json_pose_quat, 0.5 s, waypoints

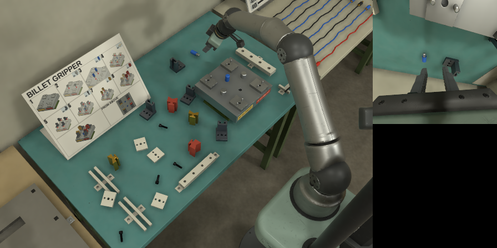R 735 -220 138, 46 6 -88, -31 94 -10, 32. Base. Camera -17 663 1251, 40 -40 -82, -71 -71 0
{"arm": {"position": [0.735, -0.220, 0.138], "rotation": [0.241, -0.166, 0.956, -0.008], "gripper": 0.032}, "base": [0.000, 0.000, 0.000]}

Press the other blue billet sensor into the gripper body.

{"arm": {"position": [0.827, -0.249, 0.052], "rotation": [0.356, -0.060, 0.932, 0.021]}}
